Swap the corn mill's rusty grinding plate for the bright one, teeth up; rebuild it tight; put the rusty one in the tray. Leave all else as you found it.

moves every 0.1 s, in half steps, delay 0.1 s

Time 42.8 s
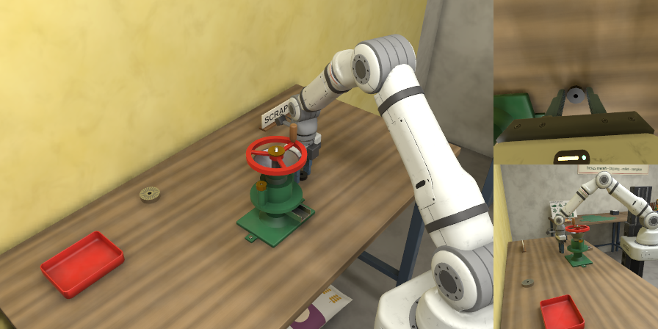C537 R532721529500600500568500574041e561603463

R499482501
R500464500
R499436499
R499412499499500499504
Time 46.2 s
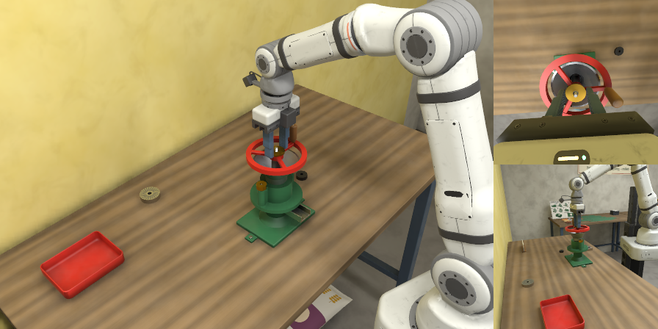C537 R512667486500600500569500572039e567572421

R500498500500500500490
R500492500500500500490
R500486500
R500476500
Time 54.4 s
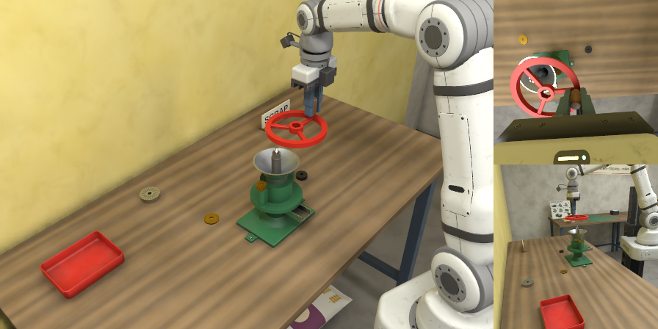C537 R540654507500600500569500573017e578572426

R599574551
R587592544
R574606537499500501500
R557616531
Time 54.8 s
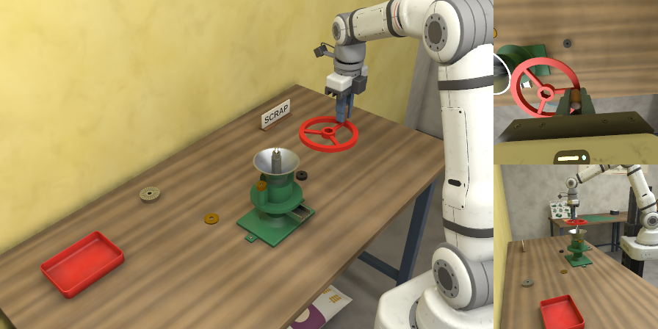C537 R560669517500600500569499573017e581576436

R545626523
R532630516
R522630509
R513616504
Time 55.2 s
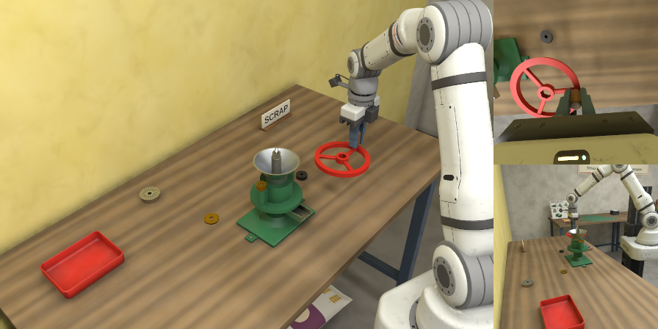C537 R569695522500600500569500572017e582584449

R506598500
R501572499
R499548499
R500528500
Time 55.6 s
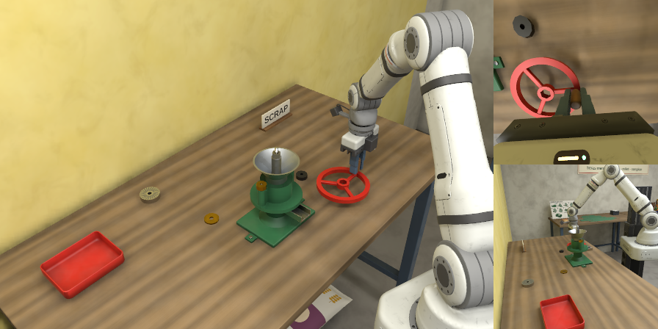C537 R570714522500600500569500573017e581591458

R499516499
R499508499
hold
hold
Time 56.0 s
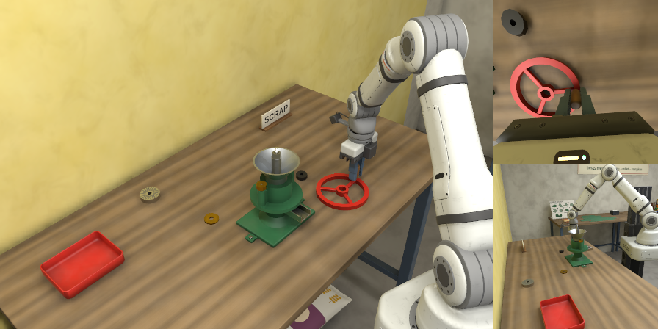C537 R570717522500600500569500573017e581592459

R500498500
R500500500500500500517
hold
hold
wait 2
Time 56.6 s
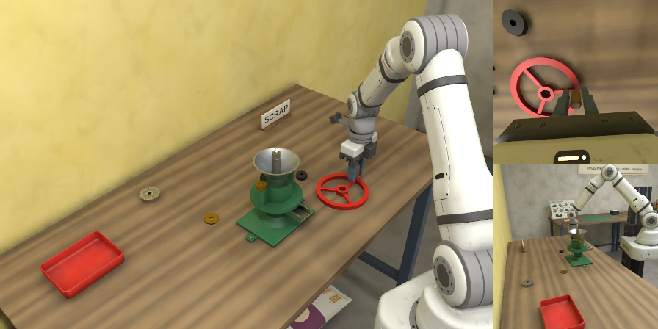C537 R570717522500600500569500573033e581592459

R500498500
R500496500
R500480500
R500462500
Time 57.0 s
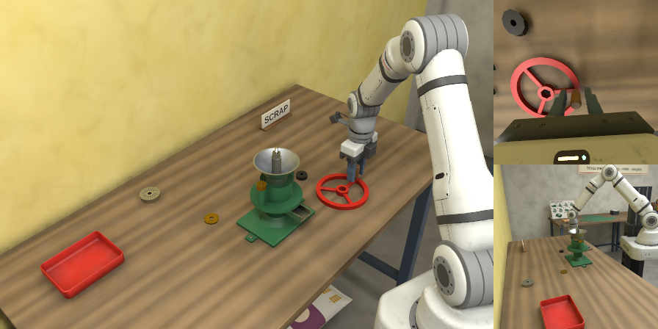C537 R570716522500600500569500573034e581591458

R500436500
R499416499
R493392496
R483378488
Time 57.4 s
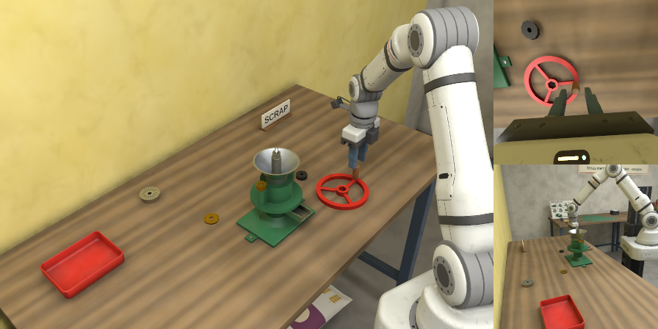C537 R569700522500600500569500573034e582584450

R469372477
R453374465
R434386452
R418402440499500501497
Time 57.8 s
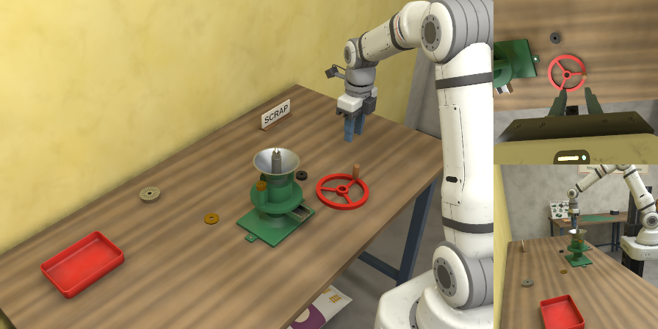C537 R560674515500600501569499573034e581575435

R405424430
R397440424501500499500
R394458422506500492497
R391472422514500483500
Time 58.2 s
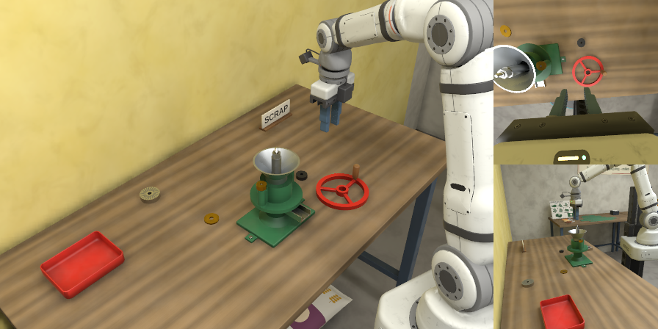C537 R540661500502600502569497572031e578570421

R393486423527498474500
R394494424539498465497
R395504426545498460500
R397512430542498460500
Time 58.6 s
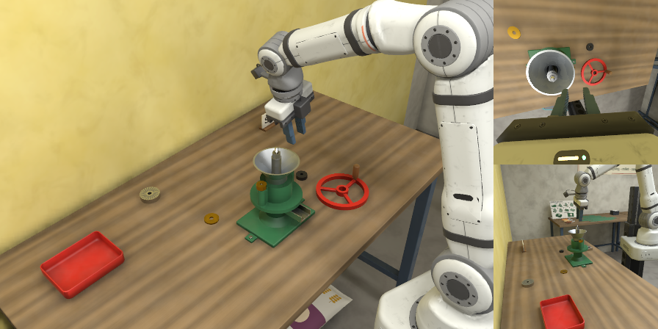C537 R519659485524593526564464568028e568570412

R405522439536498465500
R420528449529498475500
R444536465517500486500
R468540481507500493500
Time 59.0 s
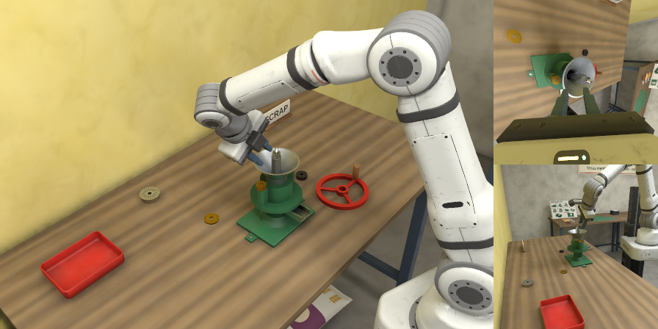C537 R502665474541580545554439559028e552575411

R490538498
R505530509
R510516510
R506506506500500500500
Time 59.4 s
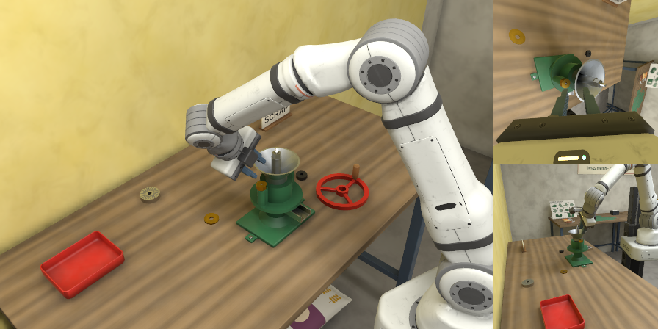C537 R502671474542579545553439558028e548577413

R500500500
hold
R500500500
R504508504
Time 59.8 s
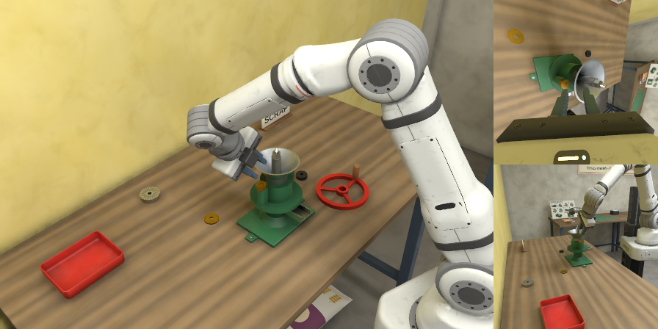C537 R502671474542579545553438558028e548577413

R508518506
R513524510
R515526513
R512524513
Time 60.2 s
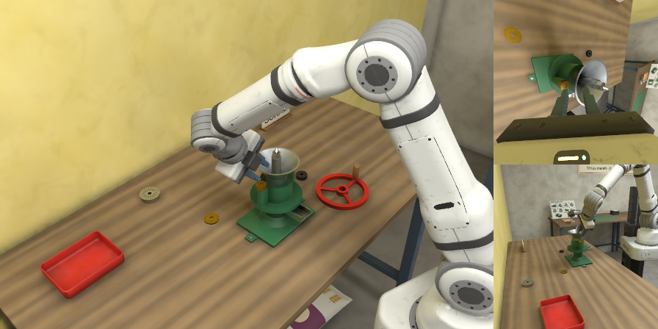C537 R504675476542579545553438558028e548578414

R510518510
R506508506
hold
R500500500
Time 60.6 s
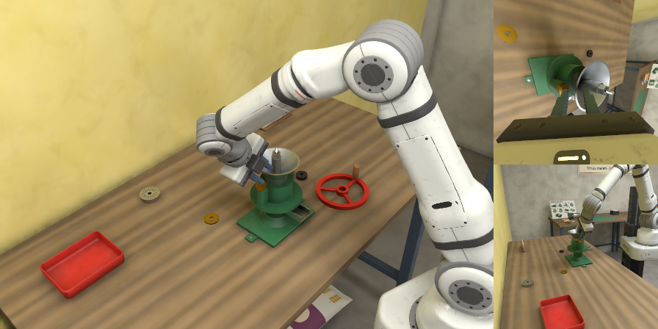C537 R505678478542579545553438558028e547578415

R499500499500500500472
hold
hold
hold
hold
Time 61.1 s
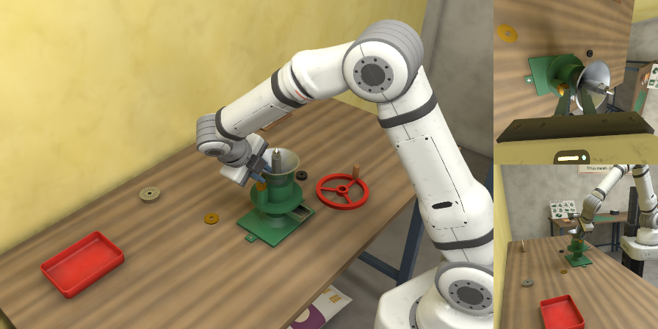C537 R505678478542579545553438558011e547578415

hold
hold
hold
R500488500
R500472500
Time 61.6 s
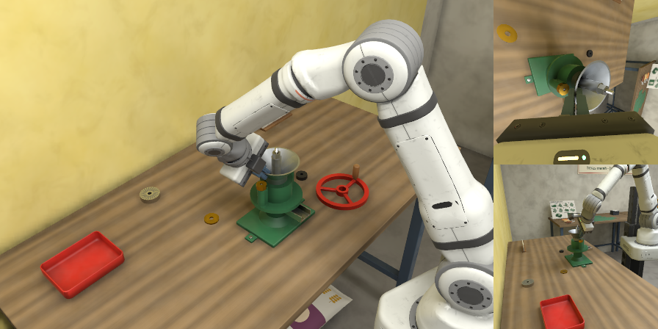C537 R505678478542579545553438558003e548578415

R500448500
R500432500
R500422500
R500418500
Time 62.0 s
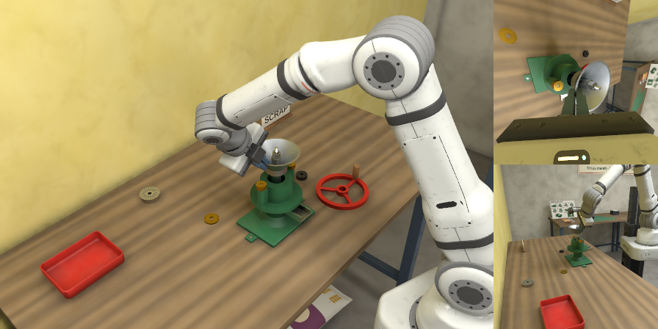C537 R505667478541579545553439558003e553575412

R500422500
R499430499
R493446484
R487464466
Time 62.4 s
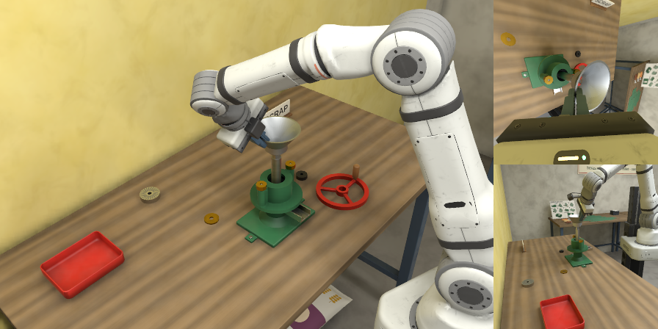C537 R505652477541579545553439558003e557573409

R474490436
R465516412
R460548395
R457570392
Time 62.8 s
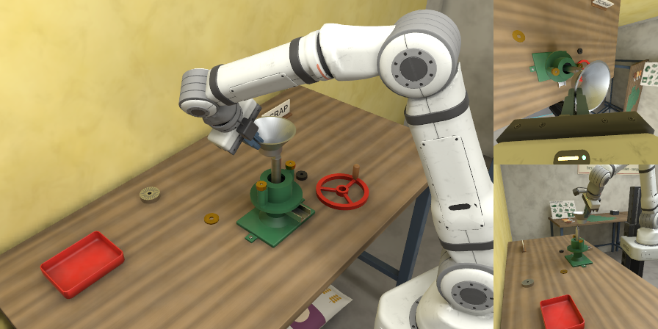C537 R499652463542579546553438558003e555573404

R460590397500500500500
R464604407
R470616420
R476624434
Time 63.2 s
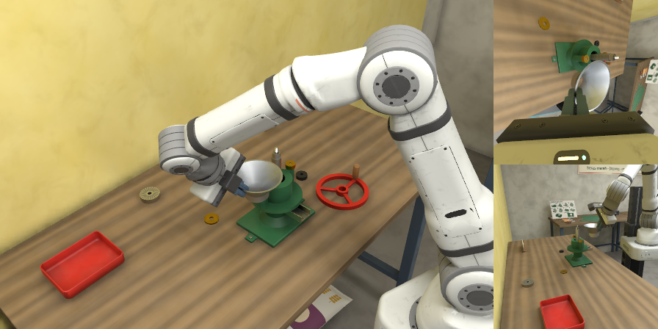C537 R492670443542579546553438558003e543578400

R483630450500500500500
R488630464
R493616479
R497596491
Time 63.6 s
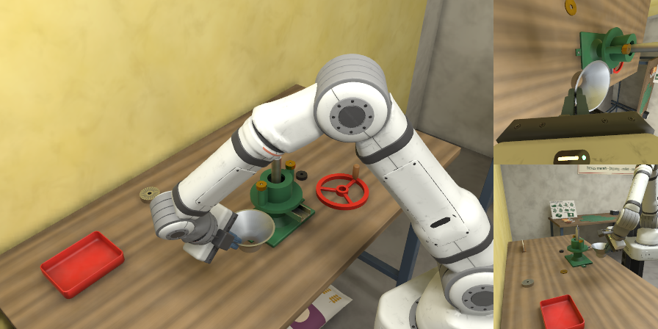C537 R488697433542578546553438558003e528588398

R500568497
R500546500
R500526500
R500516500
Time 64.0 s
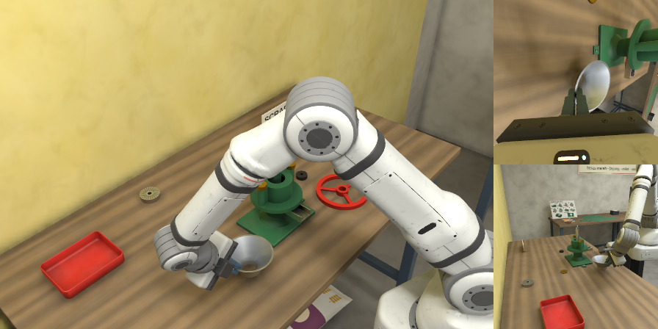C537 R488710433542579546553438558003e522593399

R500506500
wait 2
R501502501
R501500501499500501521
hold
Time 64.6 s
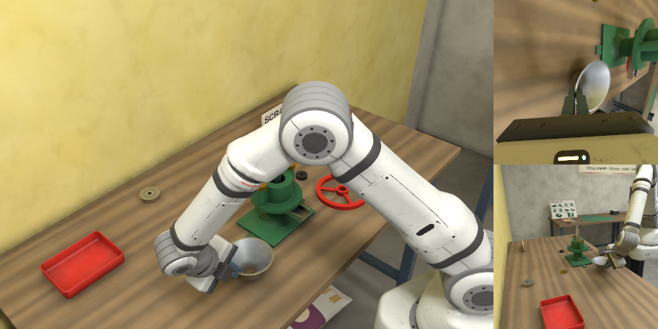C537 R488711433542578546553438558003e522594399

hold
hold
hold
hold
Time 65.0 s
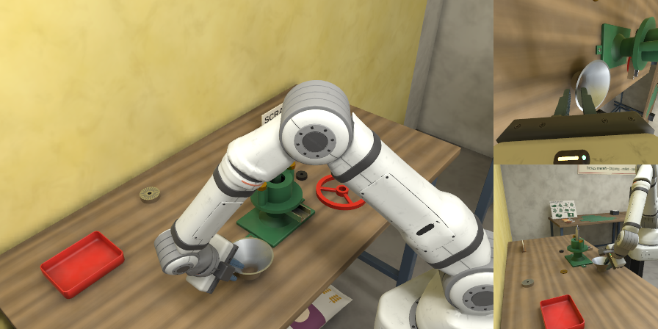C537 R488711433542579546553438558024e522594399

R499496499
R493486493
R486474486
R481462480
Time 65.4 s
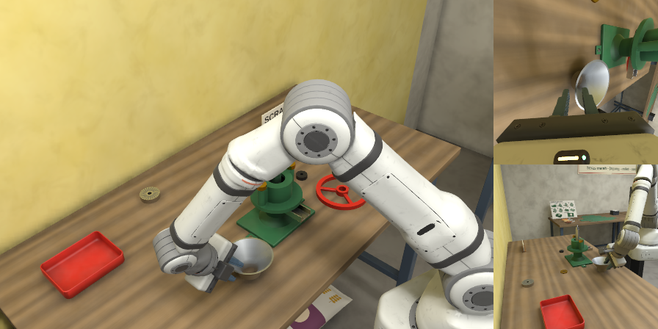C537 R486708431541579546553438558024e523593398

R482452481500504500500
R492446497497514503500
R505446517494530506504
R516448534493558510500
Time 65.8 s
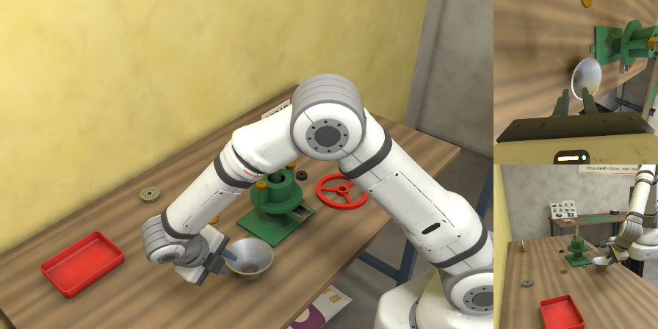C537 R485698431544580540560440554024e527589399

R522452540493582515506
R523458539493598521500
R522462537495604524500
R518464536498606524500
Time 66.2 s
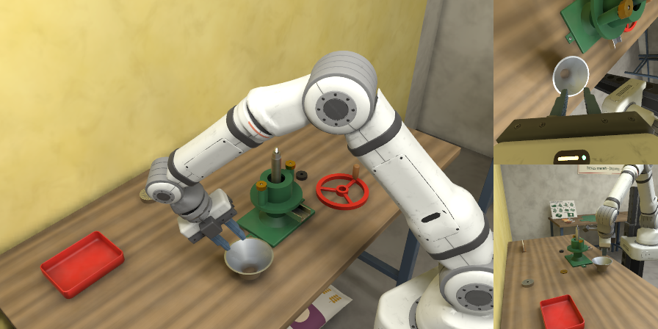C537 R489689438547588505588453508030e534586411

R515468538502608523505
R515470541508608523500
R515470547514606520500
R515470550518606519500
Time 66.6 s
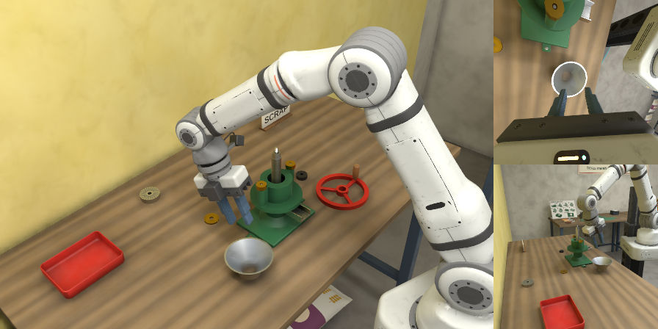C537 R492683447525595480574468441035e546580418

R515472553520606515500
R517472555524608510500
R520474558525606506500
R523474561524604502500
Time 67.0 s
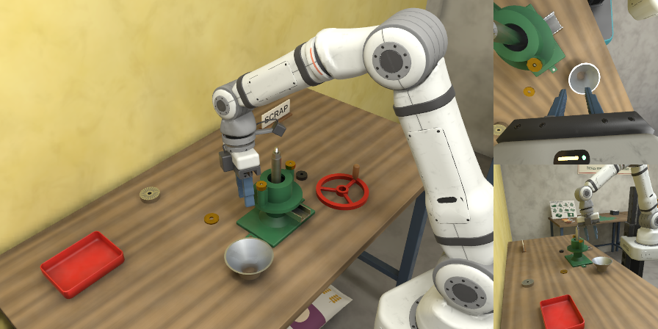C537 R496677458502599485514485402035e558574417

R527476566523600498500
R528482567520584495500
R527490563514562495500
R523504550509536497500
